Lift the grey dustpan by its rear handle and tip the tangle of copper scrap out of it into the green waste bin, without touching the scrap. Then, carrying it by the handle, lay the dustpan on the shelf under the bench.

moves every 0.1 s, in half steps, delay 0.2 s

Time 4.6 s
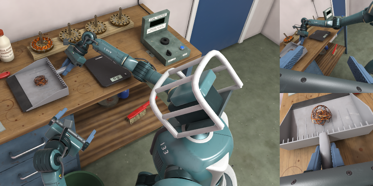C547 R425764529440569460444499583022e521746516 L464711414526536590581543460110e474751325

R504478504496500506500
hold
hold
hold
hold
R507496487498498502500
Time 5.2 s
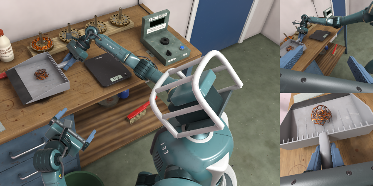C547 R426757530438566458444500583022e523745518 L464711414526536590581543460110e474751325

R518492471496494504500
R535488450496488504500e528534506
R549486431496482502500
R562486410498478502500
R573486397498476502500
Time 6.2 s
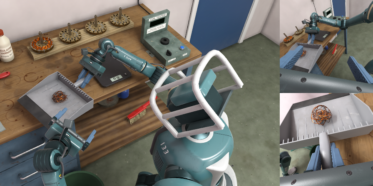C547 R452754495449564443425499566022e542758522 L464711414526536590581543459110e474751325

R586524406496484500500
R579542418498488500500
R570560431498492500500e563536484
R555582452e568542475
R540600471e574540469
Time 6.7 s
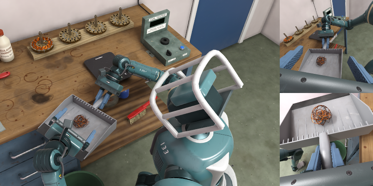C547 R474762470457565437417499556022e557765521 L464711414526535590581543459110e474751325

R527612490498504502500e576536463
R520616505498508502500e572532461
R517616515498512500500e564526462
R515614519500512500500e554520462
R516610523502512498500e546518463
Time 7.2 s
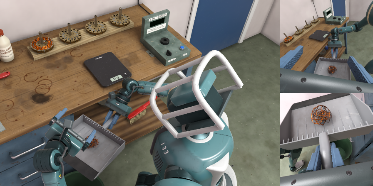C547 R482791466455564438419499558022e577775513 L464711414526536590581543460110e474751325

R518606525502512498500e538516465
R520606525504514496500e534514468
R524604524508514493500e526512472
R526598524509514489500e518510477
R523588520511514487500e509510479
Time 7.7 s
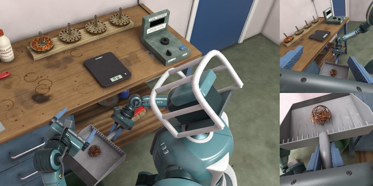C547 R487821472450568446427500568022e589780504 L464711414526536590581543460110e474751325

R515570513515510485500e497512484
R510554503517508483500
R502536496517506481500
R495522488517506479500
R491514485516506477500
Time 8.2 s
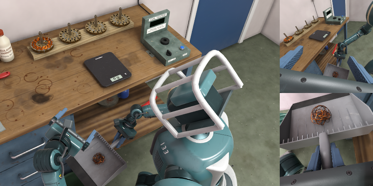C547 R492842476457583463434500575022e591784498 L464711414526536590581543460110e474751325

R491510483517504479500
R491504483517504479500
R491500483517506479500
R489498483513506481500
R491496485511504485500
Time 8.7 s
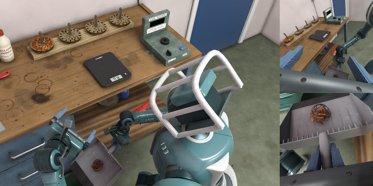C547 R490845472477596482438500579022e578789495 L464711414526536590581543460110e474751325

R493496488507502489500
R495498492504502494500
R498498496
R500496498500500500500
R500498500
